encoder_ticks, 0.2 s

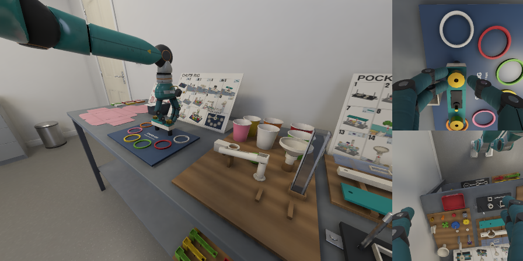R joints 99 104 -54 124 124 -106 -39, 285 -332 370, 0 0 -100, 0 100 0, 126, tips 0 -75 146, 12 74 147, -12 74 147. L joints 51 82 -47 77 -91 82 -169, 456 529 86, 0 0 -100, -100 -7 0, 29, tips 0 23 145, 12 -23 147, -12 -23 147. Torso joints 480. Base. Head 46 24. Camera 172 66 269, 64 66 -41, 72 -70 0
3174,3226,1429,3463,3464,837,1606,126,0,-75,146,12,74,147,-12,74,147,2626,2977,1512,2929,1012,2978,124,29,0,23,145,12,-23,147,-12,-23,147,480,0,0,2048,2570,2321

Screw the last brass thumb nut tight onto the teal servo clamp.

3174,3226,1429,3463,3464,837,1606,126,0,-75,146,12,74,147,-12,74,147,2626,2979,1513,2932,1013,2981,203,30,0,24,145,12,-24,147,-12,-23,147,480,0,0,2048,2569,2321
